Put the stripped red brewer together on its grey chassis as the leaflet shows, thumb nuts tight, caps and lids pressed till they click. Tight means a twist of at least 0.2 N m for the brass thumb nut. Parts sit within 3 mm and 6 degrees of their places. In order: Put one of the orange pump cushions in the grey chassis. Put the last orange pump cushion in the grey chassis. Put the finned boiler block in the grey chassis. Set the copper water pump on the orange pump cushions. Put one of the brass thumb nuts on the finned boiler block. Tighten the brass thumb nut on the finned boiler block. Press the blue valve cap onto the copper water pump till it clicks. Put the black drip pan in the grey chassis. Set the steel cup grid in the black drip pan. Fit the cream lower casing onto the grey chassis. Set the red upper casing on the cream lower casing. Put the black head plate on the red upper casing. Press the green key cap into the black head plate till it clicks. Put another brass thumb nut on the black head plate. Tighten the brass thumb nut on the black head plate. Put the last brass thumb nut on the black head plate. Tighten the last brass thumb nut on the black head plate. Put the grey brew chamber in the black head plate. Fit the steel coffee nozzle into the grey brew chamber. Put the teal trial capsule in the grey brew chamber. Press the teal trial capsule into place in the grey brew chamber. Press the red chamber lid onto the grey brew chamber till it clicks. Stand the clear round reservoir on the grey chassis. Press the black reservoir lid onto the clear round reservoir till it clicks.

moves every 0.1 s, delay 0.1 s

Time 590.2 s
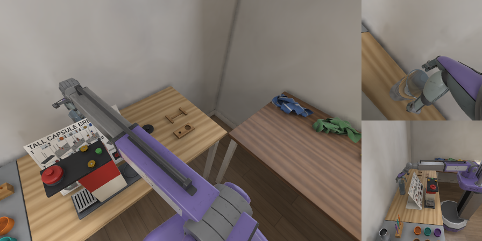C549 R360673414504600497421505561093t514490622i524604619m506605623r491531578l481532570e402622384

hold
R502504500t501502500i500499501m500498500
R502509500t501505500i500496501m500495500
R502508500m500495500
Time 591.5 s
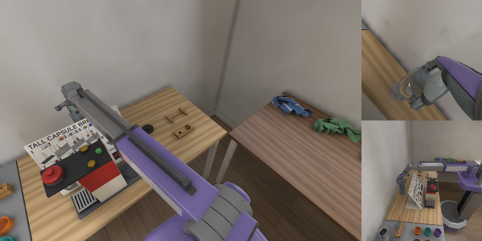C549 R361677414504600497421505561078t515502622i524597621m506593623r491531578l481532570e402625384

Rt502537495i499482503m500479498
Rr500499496l502500496
Rt503539493i499483502m500479497r500499496l502500496
Rt503540492m500480497r500499496l501500496
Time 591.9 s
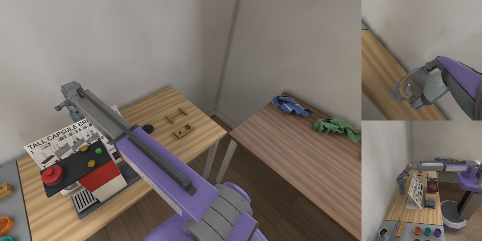C549 R361677414504600497421505561074t515503622i524593622m506590623r491530574l483531565e402625385

Ri498485501m500481497r500499496l501499496
Rr500499496l501499496
R502497499t502539493m500480497r500499496l501500496
R501488499r500499496
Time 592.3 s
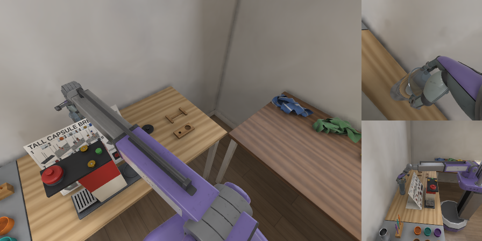C549 R361677414504600497421505561073t516504622i524593622m506591623r492529570l483530560e402625385

R502477499m500479497r500500496
R504465496
R506458492
R507452490500499500500r500500497
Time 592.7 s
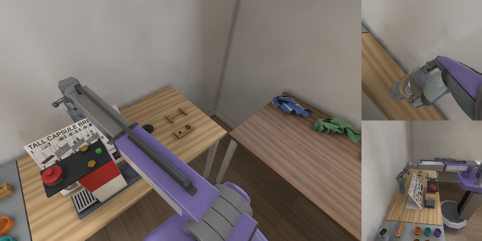C549 R361669413504600497421505561073t516504623i523592622m506591623r492528566l484531557e403618384

R507449490499499501500
R507449490
R507450489
R507450489500499500500
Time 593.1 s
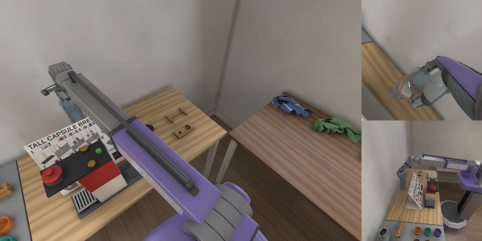C549 R364646408503600496421505561073t516504623i523592622m506591623r492528565l484531557e406596379

R507450489
R507450489
R507449489
R508449489499499501500
